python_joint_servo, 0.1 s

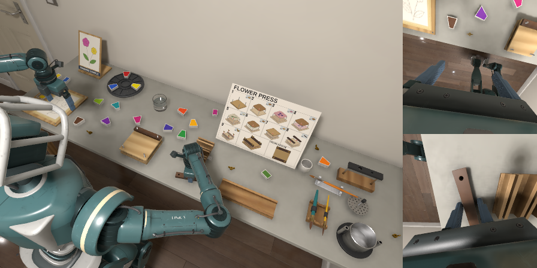R joints 62 58 -75 104 73 -84 -61, 440 -289 15, 1 0 -100, 97 26 0, 34. L joints -22 127 37 114 125 -85 42, 372 284 289, 0 0 -100, 0 -100 0, 110. Torso joints 412. Base. Camera -73 -529 1046, 58 23 -78, 42 -91 4
right.servo_j([1.079, 1.015, -1.306, 1.807, 1.282, -1.475, -1.059])
right.gripper.move(0.034)
left.servo_j([-0.379, 2.208, 0.653, 1.998, 2.178, -1.487, 0.728])
left.gripper.move(0.110)
torso.move(0.412)
base.move(0.000, 0.000, 0.000)

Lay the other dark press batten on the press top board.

right.servo_j([1.081, 1.015, -1.305, 1.808, 1.284, -1.477, -1.059])
right.gripper.move(0.000)
